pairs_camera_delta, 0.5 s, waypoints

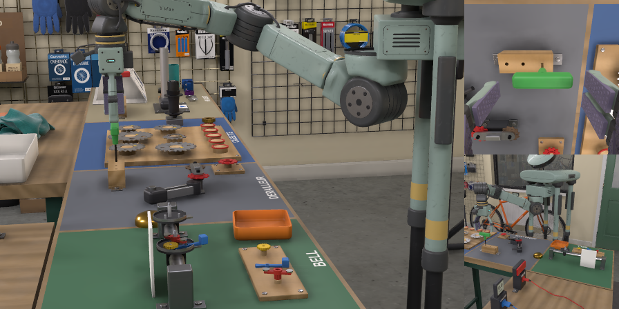R -260 -91 1706, 2 97 23, -13 -23 96, 91. Base. Camera 452, -1 -97 -23

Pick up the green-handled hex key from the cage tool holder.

position x=+0 y=+40 z=+10 rotation rx=+0.0 ry=-0.5 rz=-0.1 grip=-4 | base forward=+0 left=+0 turn_left=+0.0
